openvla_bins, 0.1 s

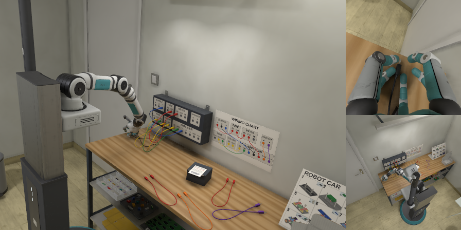R -341 129 2209, -45 41 79, 89 17 42, 41, tips 0 -29 147, 28 -9 146, 17 24 146, -15 22 146, -26 -10 146. Base. Camera 1688, 9 -94 -34

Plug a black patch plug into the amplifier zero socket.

128 128 128 128 128 128 71 128 128 128 128 128 128 128 128 128 128 127 128 128 128 128 128 128 128
